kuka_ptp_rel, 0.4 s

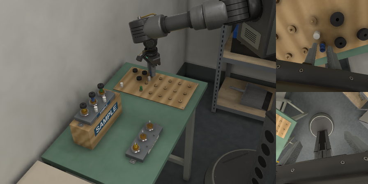R joints 132 15 -83 134 -70 40 -141, 306 -81 478, 0 0 -100, 0 -100 0, 110. L joints 60 53 -88 85 -66 -15 35, 470 433 31, 0 0 -100, 99 13 0, 26. Torso joints 896. Base. Camera -889 999 1125, 72 -26 -64, -37 -93 -5

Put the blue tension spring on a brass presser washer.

R: PTP_REL {A1 0.01, A2 -0.09, A3 -0.02, A4 -0.09, A5 -0.01, A6 0.01, A7 -0.02}
L: PTP_REL {A1 -0.05, A2 -0.06, A3 -0.03, A4 -0.32, A5 0.12, A6 0.16, A7 -0.27}
L: GRIP(10.0)
